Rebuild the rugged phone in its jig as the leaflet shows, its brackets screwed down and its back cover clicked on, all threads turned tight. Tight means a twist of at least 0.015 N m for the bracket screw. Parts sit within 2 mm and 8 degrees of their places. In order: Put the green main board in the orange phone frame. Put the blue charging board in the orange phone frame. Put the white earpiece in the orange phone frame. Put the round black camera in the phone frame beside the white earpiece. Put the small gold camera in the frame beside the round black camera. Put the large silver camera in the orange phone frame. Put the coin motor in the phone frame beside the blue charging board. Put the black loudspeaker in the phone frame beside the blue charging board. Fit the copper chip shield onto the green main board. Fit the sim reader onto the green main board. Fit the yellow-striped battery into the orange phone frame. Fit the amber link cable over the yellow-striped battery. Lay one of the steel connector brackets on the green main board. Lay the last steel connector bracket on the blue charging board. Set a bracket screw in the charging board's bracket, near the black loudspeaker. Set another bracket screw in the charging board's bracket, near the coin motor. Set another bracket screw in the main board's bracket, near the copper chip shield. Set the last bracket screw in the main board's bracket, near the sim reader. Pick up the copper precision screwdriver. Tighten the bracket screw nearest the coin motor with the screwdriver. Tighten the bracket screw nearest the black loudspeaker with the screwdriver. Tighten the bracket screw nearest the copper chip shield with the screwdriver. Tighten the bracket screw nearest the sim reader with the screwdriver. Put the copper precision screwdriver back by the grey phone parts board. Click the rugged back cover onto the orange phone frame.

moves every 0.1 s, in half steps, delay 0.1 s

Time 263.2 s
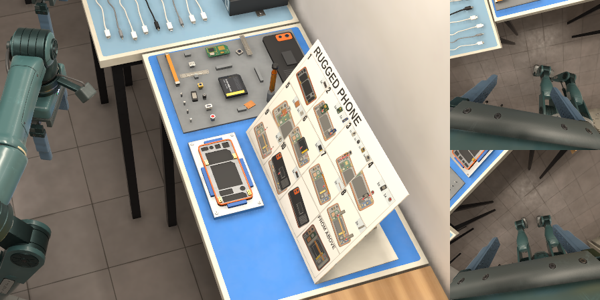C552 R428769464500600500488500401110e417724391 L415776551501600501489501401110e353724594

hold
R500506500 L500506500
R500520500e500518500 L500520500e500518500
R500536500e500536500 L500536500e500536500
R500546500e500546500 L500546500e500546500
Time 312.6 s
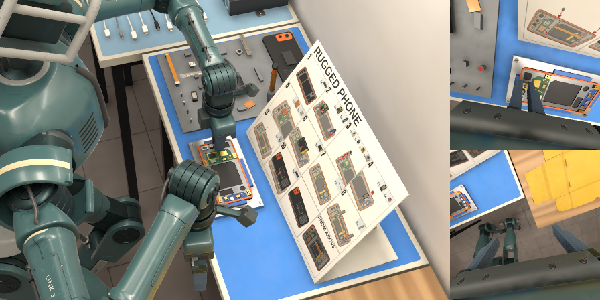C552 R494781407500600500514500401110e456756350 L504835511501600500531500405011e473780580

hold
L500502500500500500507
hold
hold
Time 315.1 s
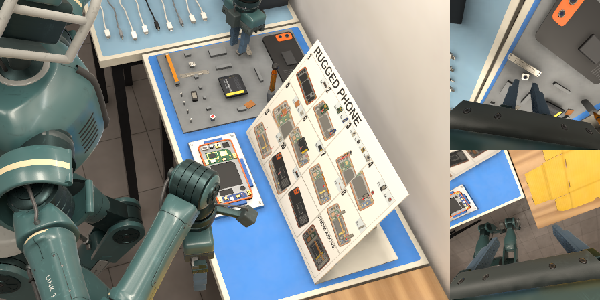C552 R494781407500600500514500401110e456756350 L516833590489599491562500421025e447773603

L500500500500498500500
hold
hold
hold
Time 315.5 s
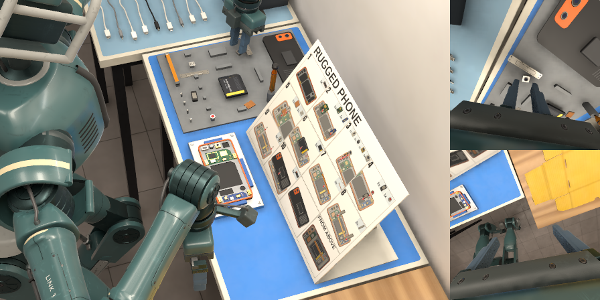C552 R494781407500600500514500401110e456756350 L516834590489599492562500422025e447773603

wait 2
L500510500
L500518500500500500497
L500522500
L500520500
L500514500
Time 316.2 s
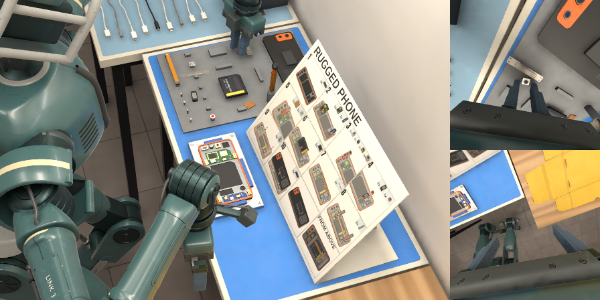C552 R494781407500600500514500401110e456756350 L516837590489599492562500422022e447774603

L500508500
hold
L500502500500500500497
hold
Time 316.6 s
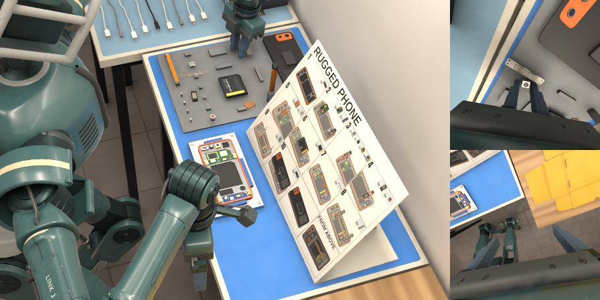C552 R494781407500600500514500401110e456756350 L516839590489599492562500422022e448775603

hold
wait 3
L501498498
L501496498500500500497
L500494500
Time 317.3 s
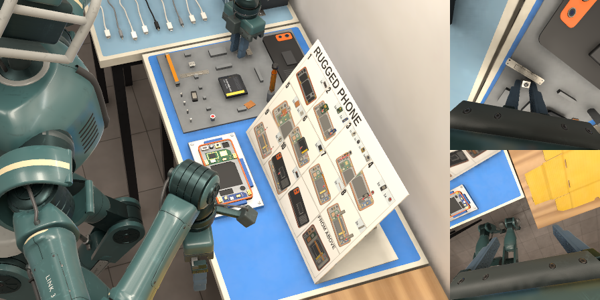C552 R494781407500600500514500401110e456756350 L516839590489599492562500422019e448775603

L500496500500500500497
hold
L500500500500500500497
hold
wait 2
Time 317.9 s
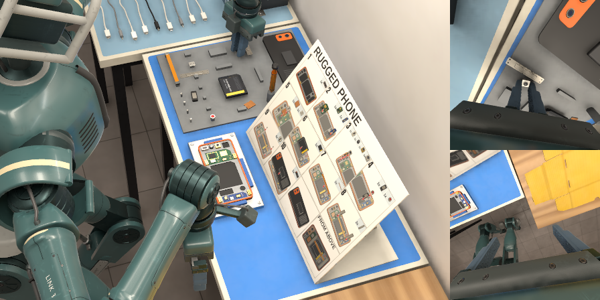C552 R494781407500600500514500401110e456756350 L516838590489599492562500422015e448775603

L500488500
L501474498
L501456494
L499450487
L496462479500502500500
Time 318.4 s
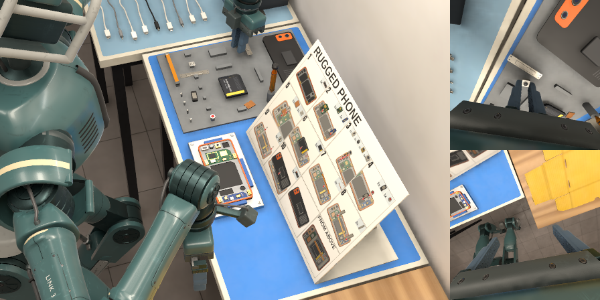C552 R494781407500600500514500401110e456756350 L516831589489599492562500422015e447772604

L494482473500504500500
L495494476500504500500
L496498479500504500500
L495500465498506499500
